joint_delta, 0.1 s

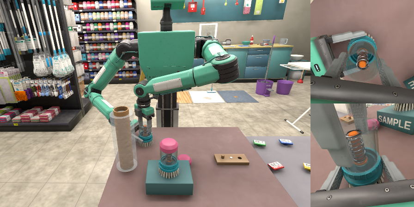R joints -8 45 -34 118 -90 22 -63, 410 -104 36, 42 86 -30, 89 -45 -1, 75. L joints 85 2 -107 104 -99 74 -123, 410 -104 97, 0 0 -100, 72 69 0, 65. Torso joints 876. Camera 1229 32 573, -92 -9 -38, -9 100 -3

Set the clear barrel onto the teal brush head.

R498498502498511501487495 L511498492500509485254495
